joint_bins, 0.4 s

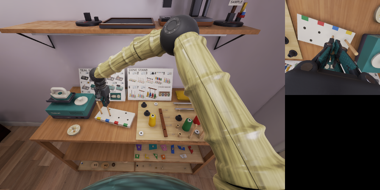R joints 118 -12 53 83 -50 -57 84, 673 302 179, 0 0 -100, 20 98 0, 3. Torso joints 706. Base. Camera 134 5 742, 75 5 -66, 6 -100 0

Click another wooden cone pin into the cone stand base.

127 128 128 127 128 128 128 0 128 128 128 128
